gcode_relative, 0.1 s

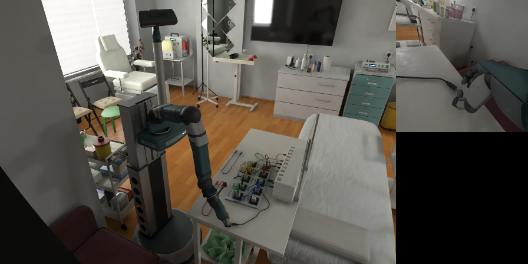R 620 -142 868, 35 30 -89, 65 -76 0, 9, tips 17 29 106, 18 64 108, 6 44 74. Base. Camera 1026 -962 1915, -51 71 -49, 82 57 -3

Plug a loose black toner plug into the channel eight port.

G91 G1 X10.1 Y4.9 Z-3.8 A0.0 B0.0 C0.8 S9.7
